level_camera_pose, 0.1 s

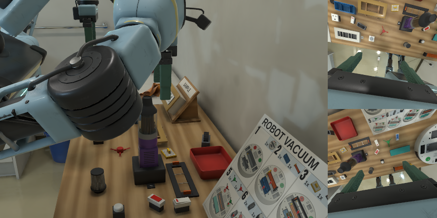R -5 204 657, 0 100 0, 13 0 -99, 110. L -226 180 1001, 0 100 0, 13 0 -99, 110. Base. Camera 1351, 0 37 93, 100 0 0
R499551414500600500513500401110 L443545500500600500513500401110 B500500500

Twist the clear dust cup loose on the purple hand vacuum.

L444545500500600500513500401110 B500530487
